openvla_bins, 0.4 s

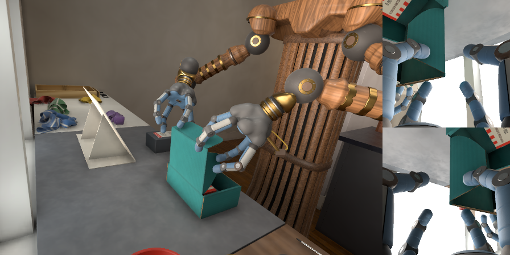R -72 -5 801, -23 88 -42, 63 -19 -75, 83, tips 0 -51 179, 51 0 179, 1 52 179, -51 0 179. L 57 68 612, -73 59 34, 29 73 -62, 83, tips 0 51 179, 50 0 179, 0 -52 179, -51 0 179. Base. Camera 1323, 11 -95 -29

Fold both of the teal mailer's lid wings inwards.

140 134 138 124 120 132 107 128 128 128 128 128 128 127 127 128 128 128 128 141 134 139 123 130 135 108 128 128 128 129 128 128 128 128 128 128 128 128 128 128 128
